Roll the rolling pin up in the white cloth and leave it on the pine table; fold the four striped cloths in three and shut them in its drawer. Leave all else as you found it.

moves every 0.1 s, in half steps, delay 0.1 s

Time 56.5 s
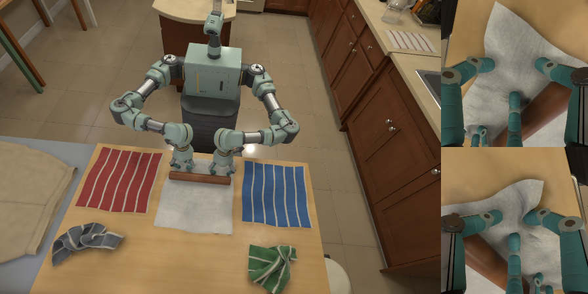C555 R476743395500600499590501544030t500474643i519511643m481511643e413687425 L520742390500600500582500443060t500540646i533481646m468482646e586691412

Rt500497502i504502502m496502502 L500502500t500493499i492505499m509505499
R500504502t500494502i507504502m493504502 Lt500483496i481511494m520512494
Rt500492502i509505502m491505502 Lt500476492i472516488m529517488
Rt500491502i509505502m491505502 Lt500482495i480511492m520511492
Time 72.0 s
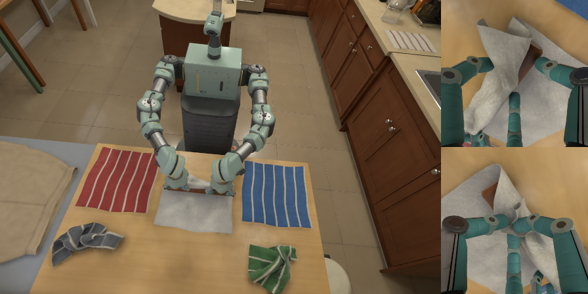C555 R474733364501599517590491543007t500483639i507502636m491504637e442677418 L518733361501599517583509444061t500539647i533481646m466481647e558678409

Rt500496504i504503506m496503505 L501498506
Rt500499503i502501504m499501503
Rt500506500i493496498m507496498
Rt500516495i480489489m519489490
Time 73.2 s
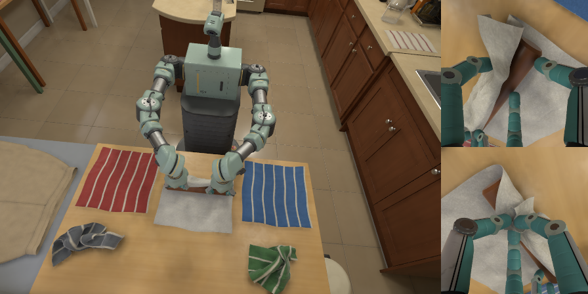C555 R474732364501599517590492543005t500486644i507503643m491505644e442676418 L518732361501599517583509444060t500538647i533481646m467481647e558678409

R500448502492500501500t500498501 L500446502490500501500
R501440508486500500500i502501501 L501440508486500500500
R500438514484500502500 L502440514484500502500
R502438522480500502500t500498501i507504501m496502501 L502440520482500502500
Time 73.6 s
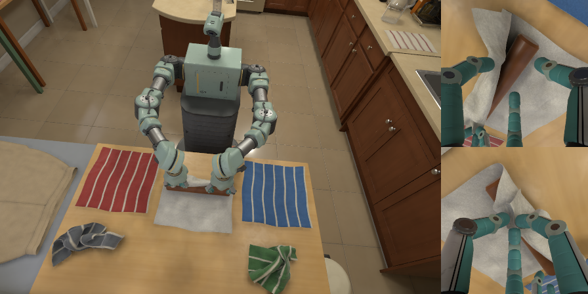C555 R474725363501599512590494543010t500484645i509505645m489507646e438671419 L518725360501599512582506444060t500538647i533481646m467481647e561672410

R501444526482500502500t500490501i513508501m488507501 L501444524482500502500
R501452526484500500500t500482501i519511501m482511501 L503452527484500502500
R501464524488500501500t500481500i518511500m482511500 L503464525488500501500
Ri513507500 L502478516
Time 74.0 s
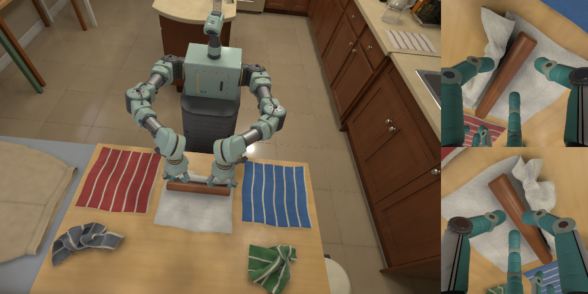C555 R474717367500600502590499544039t500471647i523513646m477514647e431666422 L518716363500600502582501443060t500538647i533481646m467481647e568668412

R501488508496500500500t500494500i507504500
Rm497501500
hold
R500498504
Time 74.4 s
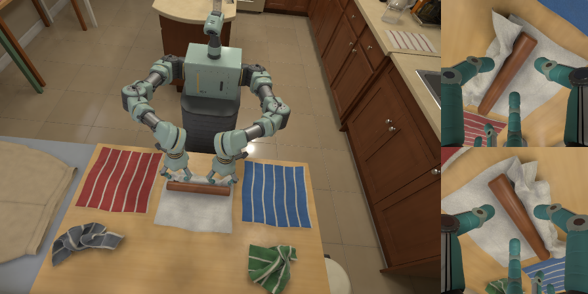C555 R474715368500600500590500544059t500462647i532519646m468519646e430665422 L518715364500600500582500443060t500538647i533481646m467481647e569667412

hold
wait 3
R500498502
R500498500 L500498500
hold
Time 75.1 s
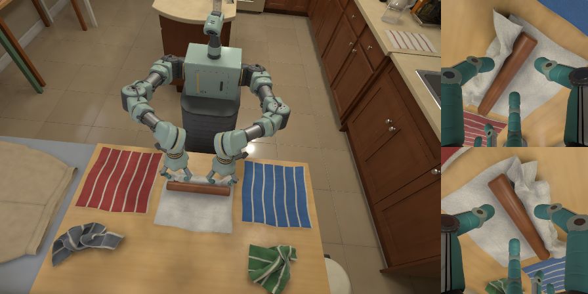C555 R474715368500600500590500544059t500462647i533519646m467519646e429665422 L518715364500600500582500443060t500538647i533481646m467481647e569667412

hold
hold
L500498504
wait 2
B493500500
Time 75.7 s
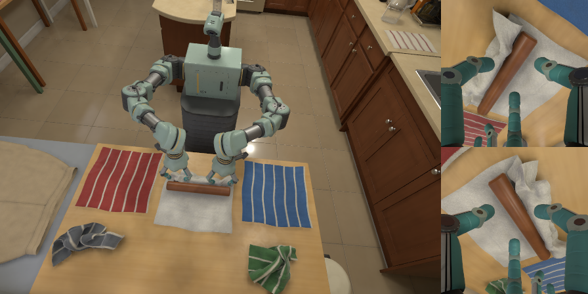C555 R474715367500600500590500544059t500462647i533519646m467519646e430665422 L518715364500600500582500443060t500538647i533481646m467481647e569667412

B481501499
B470502498
B470502498
B481501499
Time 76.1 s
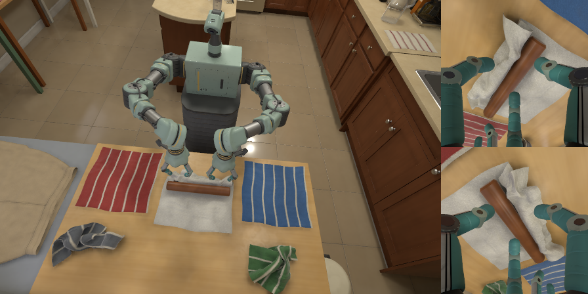C555 R474714377500600500590500543059t500462647i533519646m467519646e430665432 L519714374500600500582500443060t500538647i533481646m467481647e571667421

hold
hold
hold
hold
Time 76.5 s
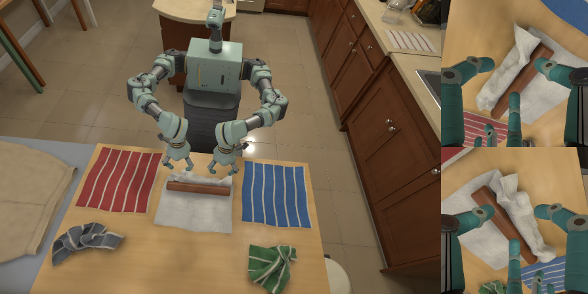C555 R474716377500600501590500543060t500462647i533519646m467519646e432666433 L519716373500600501582500443060t500538647i533481646m467481647e569668422

hold
hold
hold
hold
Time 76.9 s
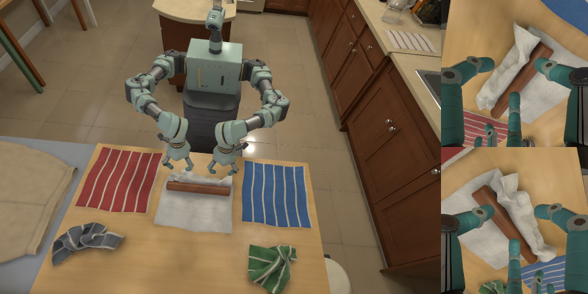C555 R475714379500600499590500543060t500462647i533519646m467519646e430665434 L519714375500600500582500443060t500538647i533481646m467481647e570667422

hold
hold
hold
hold
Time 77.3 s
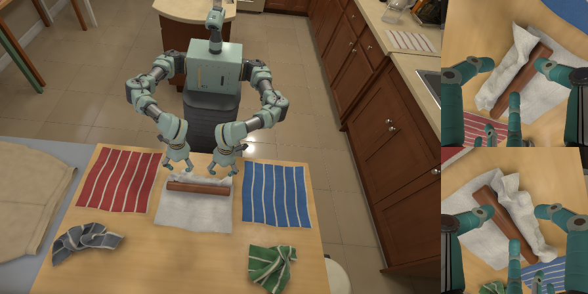C555 R474715378500600500590500543060t500462647i533519646m467519646e431665433 L519715375500600500582500443060t500538647i533481646m467481647e570667422

hold
R502498504498494502500t500507500i495497500m506497500 L502498504496506498500t500494500i495503500m506503500
R503500506493488505500t500503500i497498500m503498500 L502500504492512497500i491505500m509505500
R505500511489478509500t500511497i486492496m514492496 L503500508487522494500t500494500i495503500m504503500
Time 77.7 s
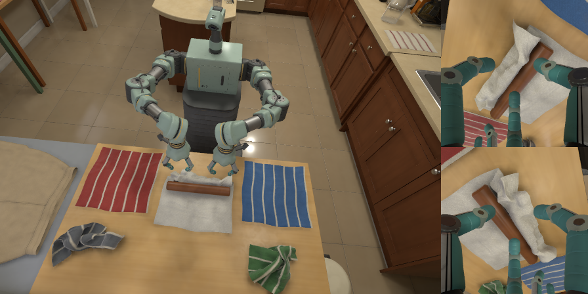C555 R475715378500600499590500544054t500465647i531518646m469518646e431665434 L519715375501600499581499442055t500535647i531482646m469482647e570667422

R506500515485472510500t500505500i496498500m504498500 L503500510483528492500t500494500i496502500m505503500
R506502517483466512500i497499501m503498501 L505502513481534492500t500496499i497502499m504502499
R506504515481464512500t500500501i500500501m500500501 L503504510479536490500t500489496i487508495m514508495
R507508513480462514500t500511496i486492494m514492494 L503508508479538490500t500497499i497502499m504502499
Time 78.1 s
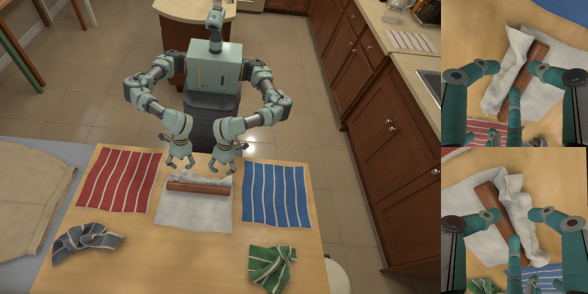C555 R475715380495599491582509557041t500471646i525515646m475514646e429664434 L519715376504599490572490431041t500528646i525486646m476486646e573667423

R507510511480462514500t500501500i500499500m501500500 L503510508479538490500t500492498i491505497m509505497
R507510511480462514500t500506499i493496498m507496498 L503512508479536490500t500505502i505497503m494496503
R505512511481462512500t500495502i507504503m493504503 L503512508479536492500
R505514511481462512500m495503502 L503514506479536492500
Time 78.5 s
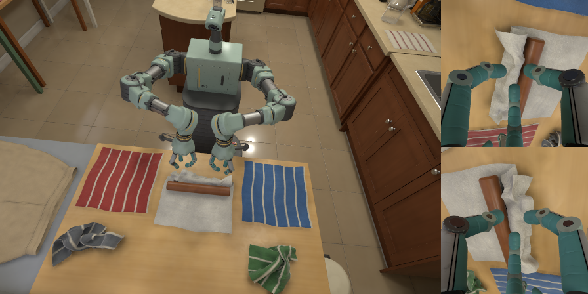C555 R476717381491597479567522571028t500476645i519511644m482511644e426664435 L520717376506597478556478420030t500524645i520489645m481489645e577667424

R503516508480462514500 L503516506479538492500t500502501
R503518508480464514500 L503518506479538490500
R503518508480464514500 L503520506479538490500
R503520506480464514500 L503520506479536490500
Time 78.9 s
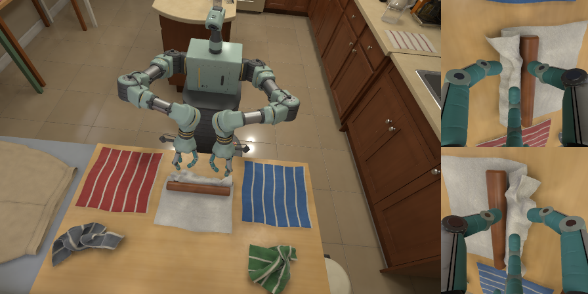C555 R477720382489593465548535580039t500472646i524514646m476514646e422665437 L520720377505593464535465413039t500528647i524487647m476486647e583669424

R503522506480462514500 L503522506479536490500
R501524506480462514500 L501522506479536490500
R501524506481462512500 L501524506479538490500
R501524506481462512500 L502524504479538492500
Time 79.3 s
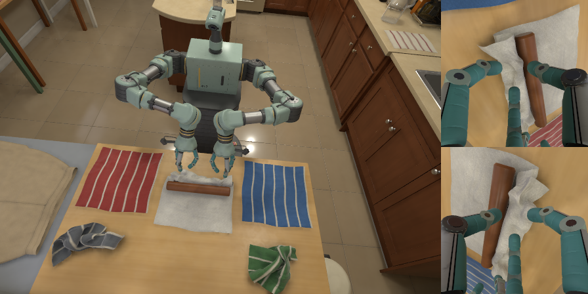C555 R477724382491588454528547584039t500472646i524514646m476514646e418667437 L521724377502588453515454413039t500528647i524487647m476486647e587671425

R500524504483464512500 L502524504479536492500
R500526502485468512500 L502526502481532492500
R500528500487476509500 L500528502485524494500
R500534498491484505500 L500534498491516495500
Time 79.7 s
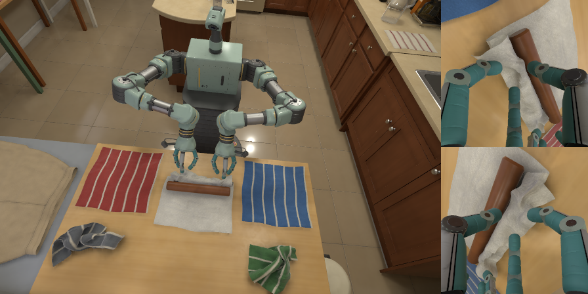C555 R477728382494584445511555583039t500472646i524514646m476514646e415669438 L521728377497584445499445416039t500528647i524486647m476486647e590673426

R499542494 L501542494
R499544492 L499544492
R499542492 L499544492
R500536496 L499536494
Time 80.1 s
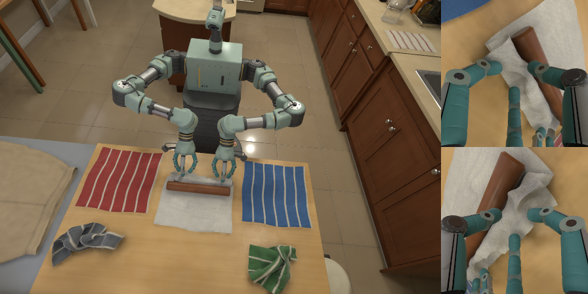C555 R477734380496582443506557582039t500472646i524514646m476514646e414673438 L521734375496582443494443418039t500528647i524487647m476486647e591677425

R500530500 L500530498
R500524502 L500522500
R500518502 L500518502
R500512502 L500512502
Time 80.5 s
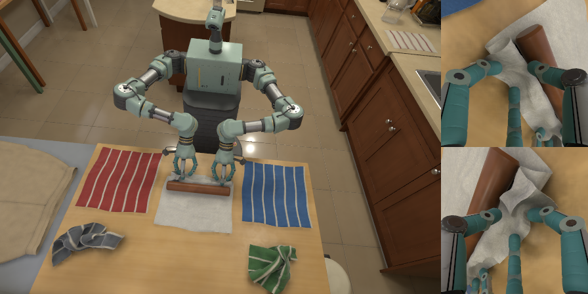C555 R477739380496582443506557582039t500472646i524514646m476514646e414677437 L521739375496582443494443418039t500528647i524487647m476486647e591681425

L500506502
R500502502
R500502502 L502502502i501499500m499500500
Ri500501501 Li501498500
Lm499499500
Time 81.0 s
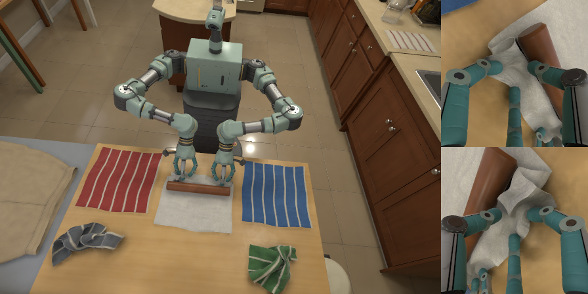C555 R477741380496582443506557582039t500472646i524513646m476513646e415678437 L521740375496582443494443418039t500528647i524488646m476487647e591682424

Li501497501
Rm499501501 Lm499498500
Rm499502501
R500502502 L500502504i501496501
R502502504i501502501 L499502506
R501504508i501503501 L501502510i502496501
R501504512m498502501 L501502512m499498501
R500504514m498503501 L502502514i502495501
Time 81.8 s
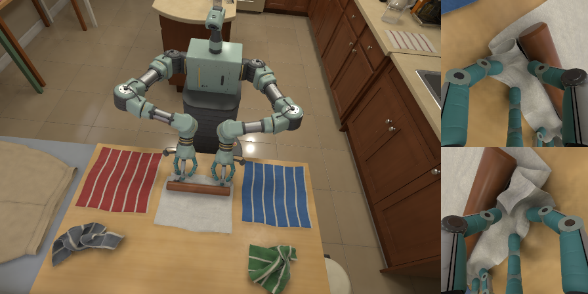C555 R477741380496582443506557582038t500472646i524512646m477513646e415678437 L521741375496582443494442419039t500528647i524488646m476487646e591682424

R500502518 L502502516m499497501
R500502518i501505501m498504501 L504502519i502494501
R500502520m498505501 L504502521
R500502520i501506501 L504502521
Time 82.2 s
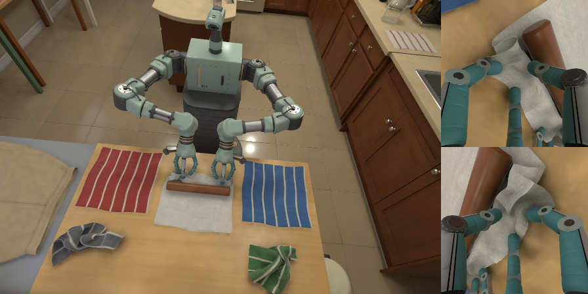C555 R477741383496582443506558582038t500472646i524512646m476512646e414678437 L521741377496582442494442419039t500528647i524487646m476487646e592682425

R500502522m498505501 L504502523i502494502
R499504524i502506501 L503502525m500496501
R499504526i502506501m498505501 L503502527
R499504526 L503504527
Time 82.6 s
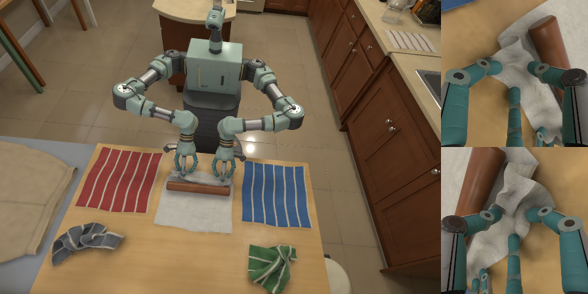C555 R477741385496582442506558581039t500472646i523513646m475513646e413677437 L521740381496582442494442419039t500528647i524487647m476486646e592682425

R499504528i503506501 L503504528i502494501m499497501
R499504530i503507501m499506501 L505504529
R498504532 L505504531i502493501
R498504532i503507502 L506504533
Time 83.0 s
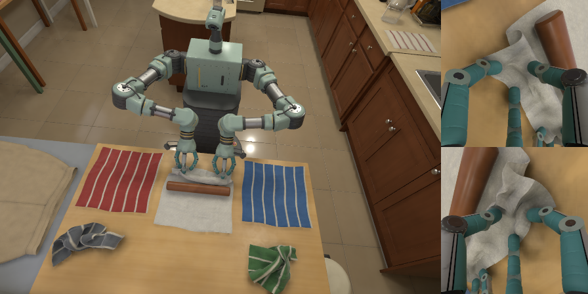C555 R478740389496582442506558581039t500472646i524513646m475513646e413677437 L522740384496582442494442419039t500528647i524487646m476486647e593681425

R498504534 L506504535
R498504536 L506504537
R498504538 L506504537m498497501
R498506540 L508504539
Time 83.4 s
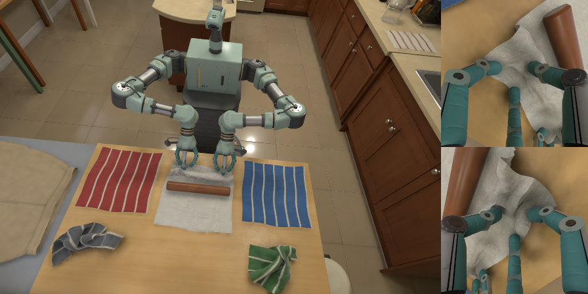C555 R477740394496582442506558581040t500472646i524514646m476514646e412676438 L522740389496582442494442419040t500528647i524486646m476486647e594681426

R498506540 L507504541
R497506542 L507504543
R497506544 L507504543i502493502m498496501
R497506546 L507504545
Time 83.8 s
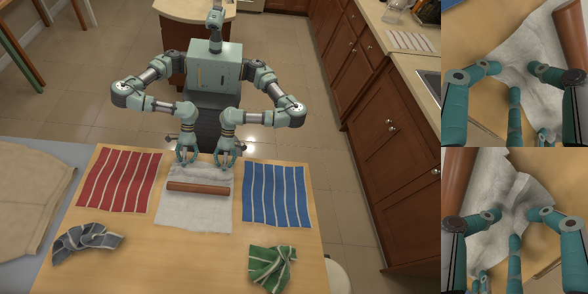C555 R477740400496582442506558581040t500472646i524514646m476514646e412675438 L523740395496582442494442419040t500528647i524486646m476486647e595680426

R497506544 L507504543
R498504538 L506504539
R499504530 L505504529
Ri503507502
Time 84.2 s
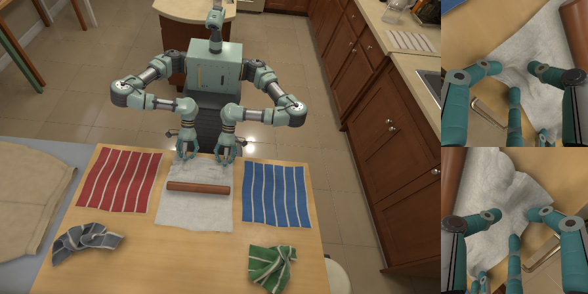C555 R477740405496582442506558581040t500472646i524514646m476514646e411675439 L524740400496582442494442419040t500528647i524487647m475486647e595679426

hold
Li503492502
hold
Li504492501m499496500
L501504506
R498498504 L499498506m500496500
R498492504m499505502 L497492506
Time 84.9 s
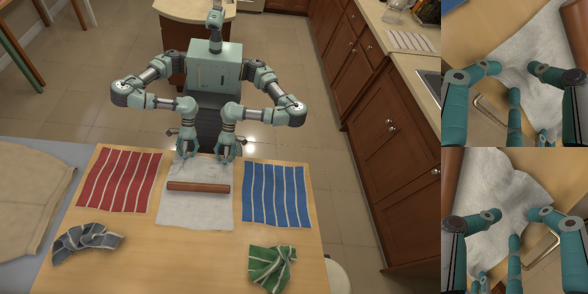C555 R477740406496582442506558581040t500472646i524514647m475514647e412674439 L524740401496582442494442419040t500528647i524486646m475486646e595679426

R498482500i503507502 L496482504m500497501
R498476498i503506501m500503501 L492476503
R499476490 L492476497m500502500
R498482480i499497499m501497499 L493482489i499502500m501503500
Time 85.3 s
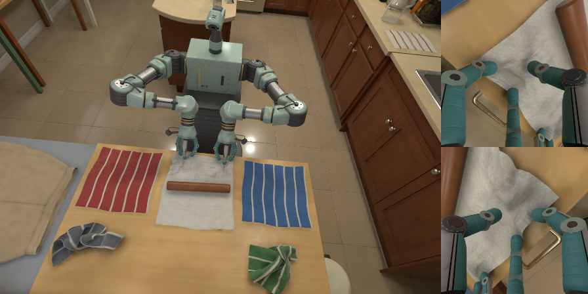C555 R477738406496582443506557582046t500472646i527520648m475518648e411673439 L523738402496582443494443418046t500528647i527479648m475483647e594677426

R496488461i498494499m501496499 L496488467i498506499
R494494445i498494499m501496499 L496494449i497506499
R494496443e500502500 L496496443
R495500451e502504498 L496498449i499502500
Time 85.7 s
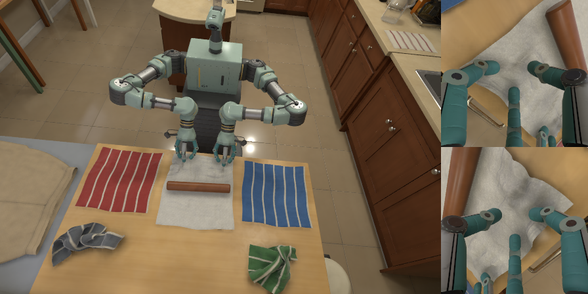C555 R476737400496582443506557582041t500472646i525515647m475515647e411673439 L522737397496582443494443418041t500528647i525484647m476485647e594677426

R498502468e506506497 L498502466
R500506482 L498506482
R499514492 L499514492
R500518496 L498518498
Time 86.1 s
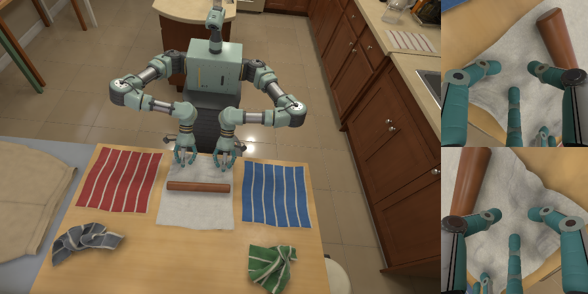C555 R476738394496582443506557582040t500472646i525514647m476514647e411674439 L522738391496582443494443418040t500528647i525486647m476485647e594679426

R500520500 L498520500
R500516500 L500516500
R500510502
L502506502
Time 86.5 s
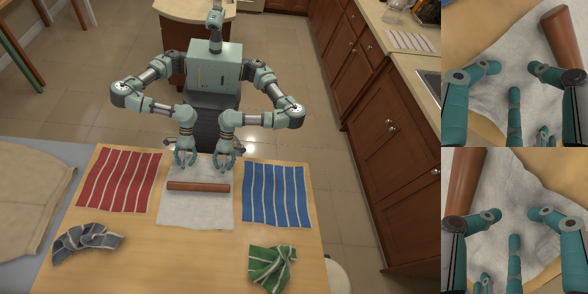C555 R476740394496582443506557582040t500472646i525513647m476514647e411676439 L522740390496582443494443418040t500528647i525486647m476486647e593681426

Ri499501500 Lm499500500
Lm499499500
Ri499502500m500502500 Li499498500
hold
Ri499503500 Lm499498500
R500502504 L502502504
R501502508m500503500 L501502508i500497501m499497501
R501502512 L501502512
